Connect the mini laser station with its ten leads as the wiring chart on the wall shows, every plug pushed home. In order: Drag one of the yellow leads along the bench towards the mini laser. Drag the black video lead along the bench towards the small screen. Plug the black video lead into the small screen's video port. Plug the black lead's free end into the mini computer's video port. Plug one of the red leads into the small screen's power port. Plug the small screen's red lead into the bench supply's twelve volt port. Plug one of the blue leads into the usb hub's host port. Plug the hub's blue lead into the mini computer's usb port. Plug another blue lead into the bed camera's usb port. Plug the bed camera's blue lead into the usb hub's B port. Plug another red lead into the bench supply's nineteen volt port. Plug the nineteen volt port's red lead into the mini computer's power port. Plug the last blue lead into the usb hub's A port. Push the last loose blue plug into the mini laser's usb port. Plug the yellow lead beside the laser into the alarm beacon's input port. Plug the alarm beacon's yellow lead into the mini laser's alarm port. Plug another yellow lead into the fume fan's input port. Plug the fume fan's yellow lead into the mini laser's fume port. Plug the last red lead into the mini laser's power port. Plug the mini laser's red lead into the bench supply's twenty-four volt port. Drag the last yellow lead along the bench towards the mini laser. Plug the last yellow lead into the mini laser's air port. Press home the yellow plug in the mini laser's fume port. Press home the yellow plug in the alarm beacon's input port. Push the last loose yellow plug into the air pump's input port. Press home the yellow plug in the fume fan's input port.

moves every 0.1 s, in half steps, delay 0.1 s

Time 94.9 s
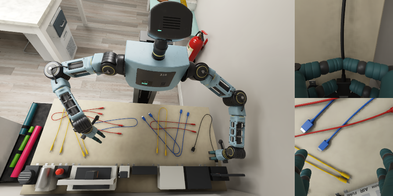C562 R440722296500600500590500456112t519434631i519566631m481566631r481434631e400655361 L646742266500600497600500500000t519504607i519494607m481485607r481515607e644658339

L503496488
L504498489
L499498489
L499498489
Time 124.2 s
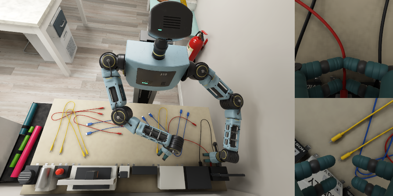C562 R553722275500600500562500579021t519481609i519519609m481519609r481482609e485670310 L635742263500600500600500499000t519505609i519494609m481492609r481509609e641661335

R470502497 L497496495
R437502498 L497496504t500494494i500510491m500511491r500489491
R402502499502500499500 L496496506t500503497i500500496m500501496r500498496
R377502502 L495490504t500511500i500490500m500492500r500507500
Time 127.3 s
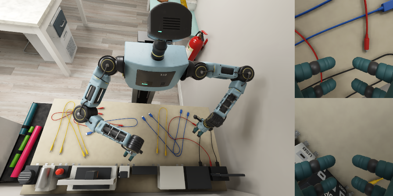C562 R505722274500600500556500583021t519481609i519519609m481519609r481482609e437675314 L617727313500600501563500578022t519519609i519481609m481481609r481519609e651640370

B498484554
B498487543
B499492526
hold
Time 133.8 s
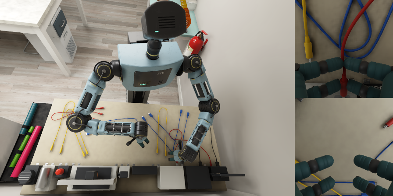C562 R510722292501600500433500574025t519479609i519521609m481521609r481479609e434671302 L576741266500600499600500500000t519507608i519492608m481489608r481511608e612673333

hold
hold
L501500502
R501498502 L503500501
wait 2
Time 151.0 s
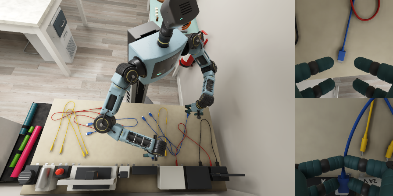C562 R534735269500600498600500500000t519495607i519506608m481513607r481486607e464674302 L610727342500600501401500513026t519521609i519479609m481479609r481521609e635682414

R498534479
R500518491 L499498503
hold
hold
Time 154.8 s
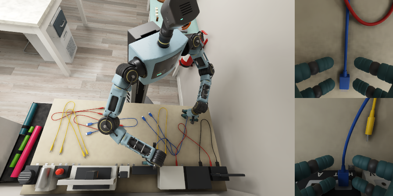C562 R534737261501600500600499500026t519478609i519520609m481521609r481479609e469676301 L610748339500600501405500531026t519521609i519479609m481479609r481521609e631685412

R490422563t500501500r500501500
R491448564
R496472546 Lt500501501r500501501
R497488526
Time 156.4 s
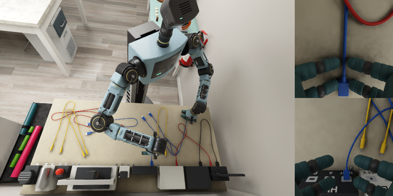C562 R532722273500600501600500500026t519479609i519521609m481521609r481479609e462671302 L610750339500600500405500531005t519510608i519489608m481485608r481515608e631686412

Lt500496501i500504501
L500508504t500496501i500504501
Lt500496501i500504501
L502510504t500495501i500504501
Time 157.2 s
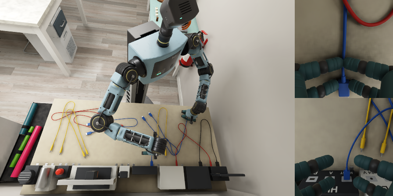C562 R532722273500600501600500500026t519479609i519521609m481521609r481479609e462671302 L610750339500600499405501531000t519505608i519492608m481486608r481514608e631686412

hold
hold
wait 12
R513498527500520500500 L500470504
R526500554500540500500 L500438504500504500500
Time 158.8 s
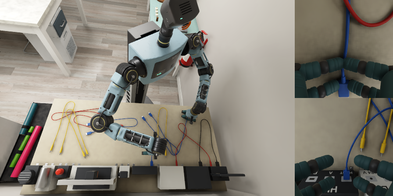C562 R532722273500600501600500499026t519479609i519521609m481521609r481479609e462672302 L610750339500600500405500531000t519505608i519493607m481486607r481513607e631686412

R540500583500560500500 L501430502500520500500
R548498599500572500500 L502446504500540500500
R553498608500578500500 L502458504502560499500i500516487
R555498609500582500500 L504462505502574499500
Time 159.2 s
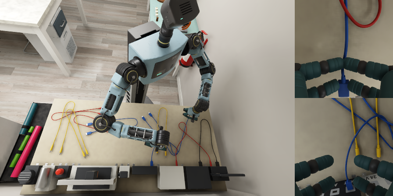C562 R539722287500600500593500463026t519479609i519521609m481521609r481479609e466678304 L610739339501600500411501545000t519505608i519493607m481486607r481513607e634682412

R554500610500582500500e551536509 L509462505503580501500
R554500610500582500500e554520496 L514464506503584501500
R554500610500582500500e556506488 L520466510502584499500
R554500610502582499500e565504488 L523470511500584500500
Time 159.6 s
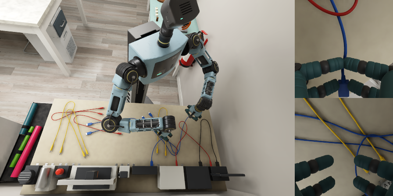C562 R548722304500600500569500428026t519479609i519521609m481521609r481479609e473683305 L611734340501600500437500578000t519505608i519494608m481486607r481513607e637678412

R554498610502582499500e573502489 L527474514500584500500
R554498610502582499500e581502492 L529480515500584500500
R554498610500582500500e587498495 L532482516502584499500
R553500608502580499500e591496500 L535486516502584499500
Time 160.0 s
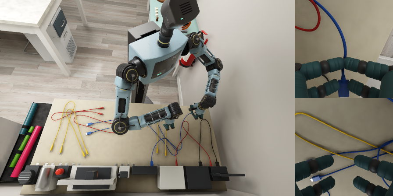C562 R557722323500600500526500403026t519479609i519521609m481521609r481479609e486684303 L616729342501600500484500599000t519505608i519494608m481486607r481513607e641673414

R547500595502572499500e583492502 L534488515500582500500
R536500578502560499500e569496509 L534490515500582500500
R522500549502538499500 L535490516499584498500
L535490516499584498500
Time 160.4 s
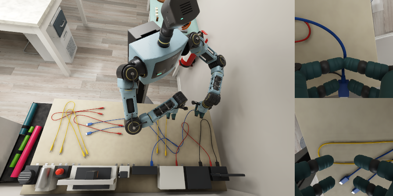C562 R566722340500600500482499402026t519479609i519521609m481521609r481479609e501683304 L622727344501600499534500594000t519505608i519494608m481486607r481513607e644669417

L534492515499584498500
L532492516499582498500
L529494513499574498500
R498498501 L523494511499560498500
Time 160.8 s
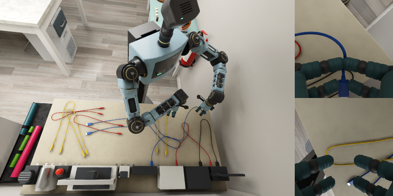C562 R567722343500600500474500403026t519479609i519521609m481521609r481479609e503683305 L629726347501600498576500566000t519505608i519494608m481486607r481513607e646665422

L515496508502538499500
hold
hold
hold
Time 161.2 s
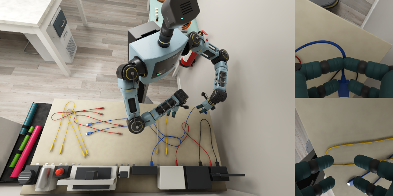C562 R567722343500600500474500403026t519479609i519521609m481521609r481479609e503683305 L632725348501600498591500542000t519505608i519494608m481486607r481513607e647663424

hold
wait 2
R496502500 L496498500
hold
hold
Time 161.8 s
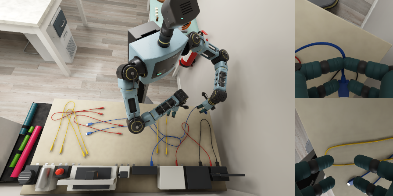C562 R567722343500600500474500403026t519479609i519521609m481521609r481479609e503683305 L632725348501600498591500542000t519505608i519494608m481486607r481513607e647663424

hold
hold
B501499496
B503496485
B506492470
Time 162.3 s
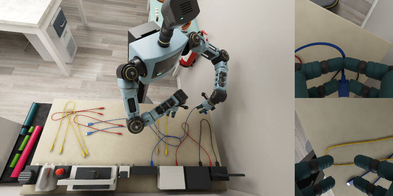C562 R567723342500600500473500404026t519479609i519521609m481521609r481479609e502683305 L631725347501600498591500541000t519505608i519494608m481486607r481513607e647663423

B509487456
B512483444
B513481435
B514480430
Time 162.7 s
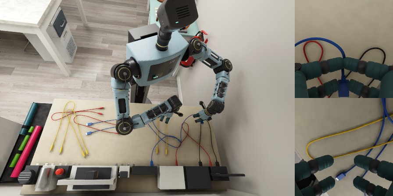C562 R552723327500600500457500410026t519479609i519521609m481521609r481479609e482683302 L617725321501600498597500525000t519505608i519494608m481486607r481513607e645663393

R497498504 B514480429
B514481433
B512482440
L499498503498500501500 B510485451
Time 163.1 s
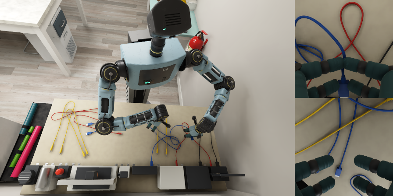C562 R535723315500600500442500419026t519479609i519521609m481521609r481479609e464683303 L597725298500600498600500508000t519505608i519494608m481486607r481513607e640663367

B507490464
R500498504498500501500 B504495479
hold
hold
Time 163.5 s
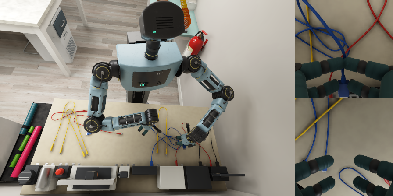C562 R524723310500600500434500425026t519479609i519521609m481521609r481479609e450683305 L585725287500600497600500498000t519505608i519494608m481486607r481513607e633663349

hold
hold
hold
hold
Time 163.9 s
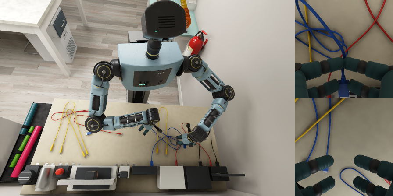C562 R525723311500600500435500424026t519479609i519521609m481521609r481479609e451683305 L586725288500600497600500498000t519505608i519494608m481486607r481513607e633663349

hold
hold
L509506482
L519516457
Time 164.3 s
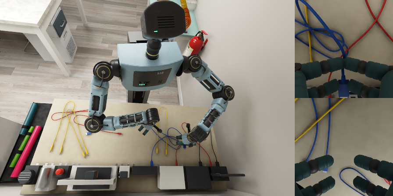C562 R525722311500600500435500424026t519479609i519521609m481521609r481479609e450683305 L586725287500600497600500498000t519505608i519494608m481486607r481513607e633663349

L529532428500498500500
L532546415
L526556421
L516558437
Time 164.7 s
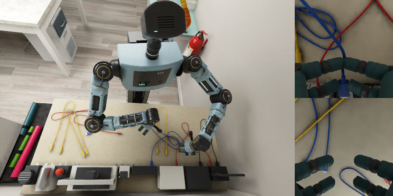C562 R525723310500600500435500424026t519479609i519521609m481521609r481479609e451683305 L591731275499600498600501499000t519505608i519494608m481486607r481513607e629665344

L505552455
L500542469
L498526483
hold
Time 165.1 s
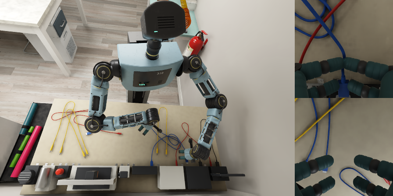C562 R525722311500600500435500424026t519479609i519521609m481521609r481479609e451683305 L593740267499600498600501499000t519505608i519494608m481486607r481513607e622668338

hold
hold
hold
L498498501
L498498496501500497500
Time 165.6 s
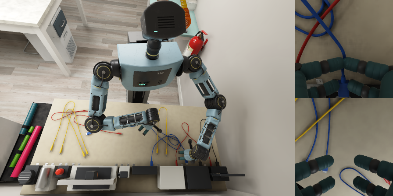C562 R525723311500600500435500424026t519479609i519521609m481521609r481479609e450683305 L593741266500600497600500499000t519505608i519494608m481486607r481513607e621669337

L497498495
L496498493502500499500
L498498492502500499500
L499498489i500516486
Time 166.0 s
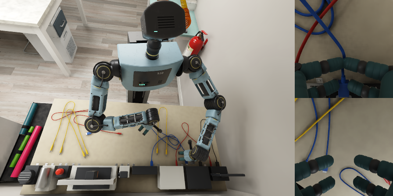C562 R525723311500600500435500424026t519479609i519521609m481521609r481479609e450683305 L593741265500600498600500499000t519505608i519494608m481486607r481513607e620669336

L499498489
L497498490
L499498489
L498498487
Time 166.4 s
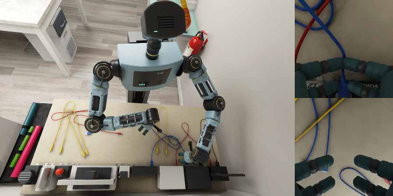C562 R525722311500600500435500424026t519479609i519521609m481521609r481479609e451683305 L593741264501600499600499499000t519505608i519494608m481486607r481513607e618669334

L498498483
L497498481
L499498480
L498500479
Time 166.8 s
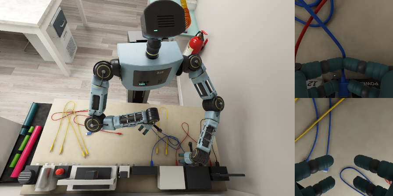C562 R525722311500600500435500424026t519479609i519521609m481521609r481479609e451683305 L593741262501600499600499499000t519505608i519494608m481486607r481513607e616669333

L498498483
hold
hold
hold
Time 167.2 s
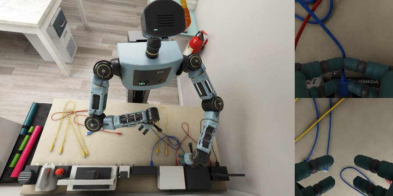C562 R525722311500600500435499424026t519479609i519521609m481521609r481479609e451683305 L593741261501600498600499499000t519505608i519494608m481486607r481513607e615669332

L497498495i500515486
L497498504t500496494i500509491m500511492r500489492
L497498504t500507499i500496498m500501498r500499498
L497494504t500515501i500486501m500494502r500507502
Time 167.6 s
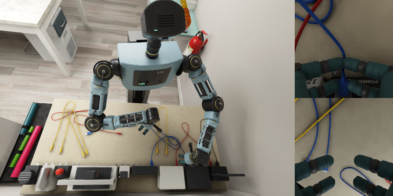C562 R525722311500600500435500424026t519479609i519521609m481521609r481479609e451683305 L593741261501600498600499499000t519505608i519494608m481486607r481513607e616669333

L498476505t500516502i500484502m500492502r500508502
L498452510i500487502m500492502r500508502
L506424522t500504501i500494501m500496501r500504501
L518410533503500501500m500499500e544462521
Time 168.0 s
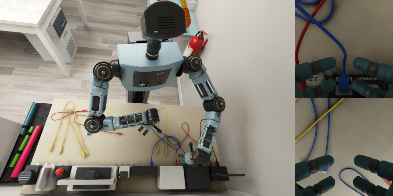C562 R525723310500600500434500424026t519479609i519521609m481521609r481479609e450683305 L592738262501600498600499499024t519521609i519481609m481480609r481520609e618668334

L534418548t500499500
L544440554505500502500
L536466542
Lr500499500
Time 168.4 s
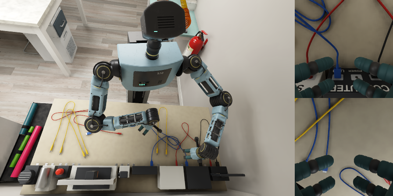C562 R525723311500600500435500424026t519479609i519521609m481521609r481479609e450683305 L598723270500600499600500499026t519521609i519479609m481478609r481522609e628661341

hold
hold
hold
B499500500
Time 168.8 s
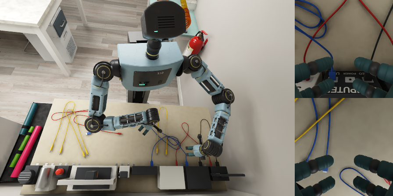C562 R525723310500600500435500424026t519479609i519521609m481521609r481479609e450683305 L600722271500600500600500499026t519521609i519479609m481478609r481521609e629661342

B491498501
B476494502
B463491503
B457489503
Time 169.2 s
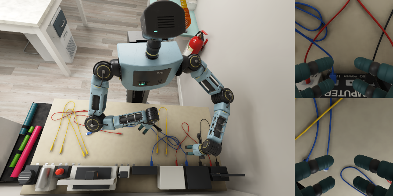C562 R524723313499600500435500424026t519479609i519521609m481521609r481479609e449683309 L599723274499600501600501500026t519521609i519479609m481478609r481521609e627661347

B459490503
B470493502
B487497501
hold
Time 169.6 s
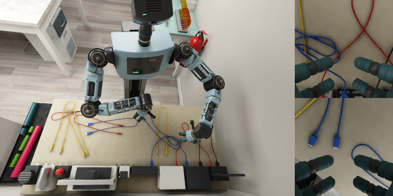C562 R516722332500600499436499424026t519479609i519521609m481521609r481479609e442683324 L591721294500600500600500500026t519521609i519479609m481478609r481521609e620661363

hold
hold
hold
hold
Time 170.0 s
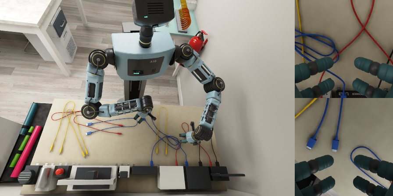C562 R517723330500600500435500424026t519479609i519521609m481521609r481479609e442683324 L592723291500600501600500500026t519521609i519479609m481478609r481521609e620661363

hold
hold
hold
hold
